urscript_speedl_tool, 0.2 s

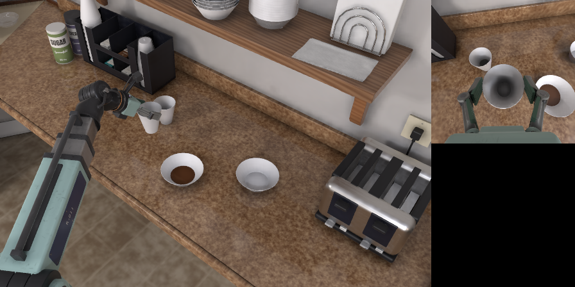R -209 899 1035, 54 67 51, 69 0 -73, 77. Camera 1076, 1 71 70, 100 -1 0

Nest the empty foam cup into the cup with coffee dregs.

speedl(in_tool([0.110, -0.075, 0.062, 0.14, 0.01, -0.14]), a=5)
rq_move(56)
